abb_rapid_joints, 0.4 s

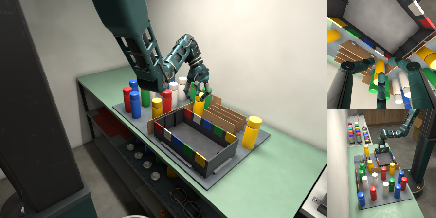R joints -23 23 87 -41 -109 -86, 508 112 232, 12 6 -99, -15 99 4, 38, tips 0 -27 153, 23 14 152, -23 14 152. Torso joints 836. Base. Camera -94 -392 632, 53 67 -52, 78 -62 0
MoveAbsJ [-23.4,22.8,86.6,-40.8,-108.5,-86.1], vmax, fine, tool0;
g_MoveTo 37.9;
Set_thumb [0.0,-27.4,152.6];
Set_index [23.5,13.6,152.4];
Set_middle [-23.5,13.6,152.4];
Set_torso [836.0];
Set_base [0.0,0.0,0.0];

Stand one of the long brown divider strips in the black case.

MoveAbsJ [-30.9,33.2,62.6,-34.6,-100.0,-60.5], vmax, fine, tool0;
g_MoveTo 38.2;
Set_index [24.0,13.3,152.5];
Set_middle [-24.0,13.3,152.5];
